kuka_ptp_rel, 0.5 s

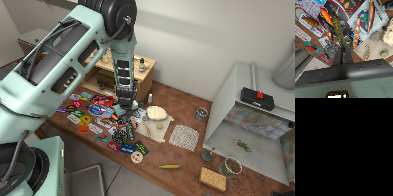R joints -34 56 6 115 -28 10 -37, 552 148 73, 0 0 -100, 98 22 0, 9. Torso joints 922. Camera 440 -314 740, 30 63 -72, 94 -34 9

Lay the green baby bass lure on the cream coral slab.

PTP_REL {A1 7.74, A2 -1.29, A3 1.45, A4 -4.22, A5 6.06, A6 5.60, A7 3.92}
GRIP(6.8)
